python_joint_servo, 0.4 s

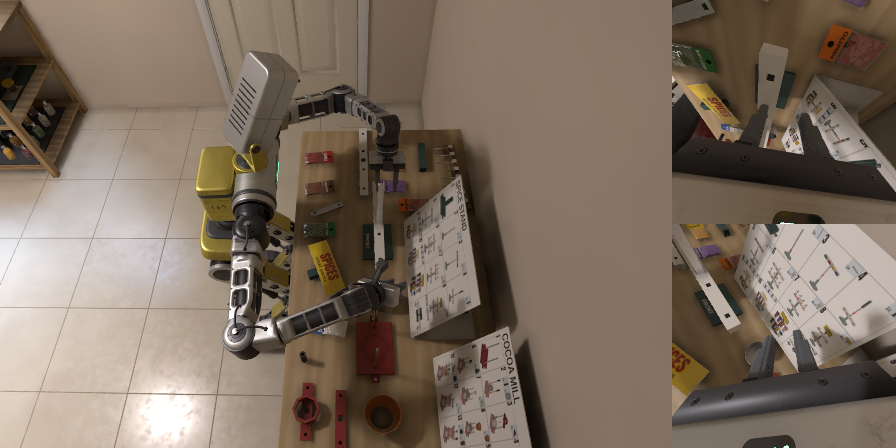R joints 91 93 -79 109 -62 58 -59, 445 -353 217, 55 52 -66, 83 -44 34, 26. L joints 80 27 -64 96 94 -88 -25, 449 17 167, -1 -43 -90, 100 -4 0, 44. Torso joints 280. Base. Camera 310 -916 1402, -2 54 -84, 100 -2 -4
right.servo_j([1.586, 1.622, -1.380, 1.900, -1.090, 1.008, -1.024])
right.gripper.move(0.026)
left.servo_j([1.388, 0.478, -1.122, 1.673, 1.633, -1.539, -0.443])
left.gripper.move(0.044)
torso.move(0.280)
base.move(0.000, 0.000, 0.000)

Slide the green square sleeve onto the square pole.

left.servo_j([1.472, 0.438, -1.242, 1.412, 1.523, -1.716, -0.652])
